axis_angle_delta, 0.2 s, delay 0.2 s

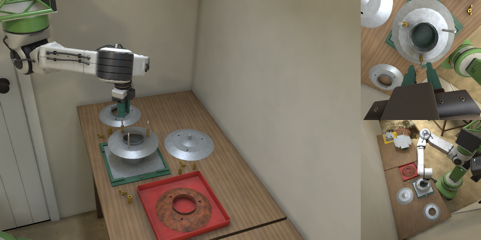R 616 -97 214, 0 0 -100, -86 -50 0, 27. Base. Camera 5 -1141 1044, 54 61 -58, 78 -63 6

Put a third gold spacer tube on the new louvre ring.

position: 3.7 -8.1 1.0; rotation: 0.00 0.00 -1.00 11.5
base: 0.0 0.0 0.0
